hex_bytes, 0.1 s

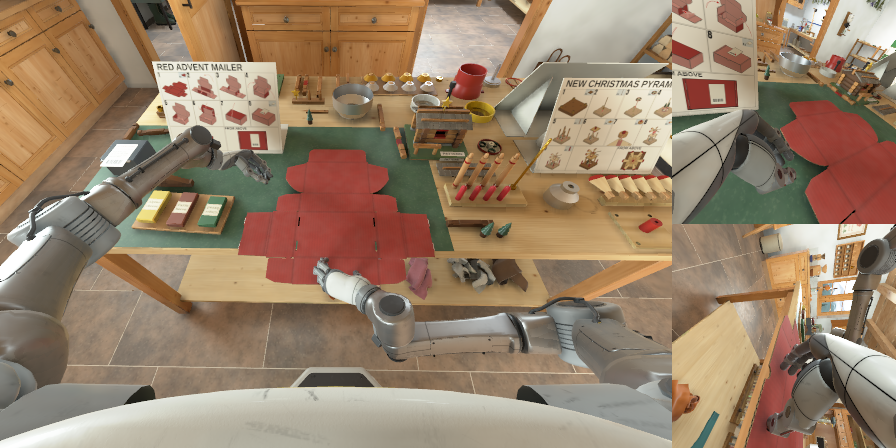R 11 658 304, 4 66 75, -98 -12 15, 69, tips 12 8 134, 24 93 135, 6 94 135, -11 94 131. L -228 604 615, 69 67 -27, -20 -18 -96, 10, tips 16 -37 134, 25 -63 135, 6 -64 135, -11 -64 131. Base. Head 0 54. Camera 1427, 0 81 58, 100 0 0

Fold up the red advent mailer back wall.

8257FC84E800800800556800800800800800800800800800800800800800800800800800800E6A800800800800800800800800800800800800800800800800800
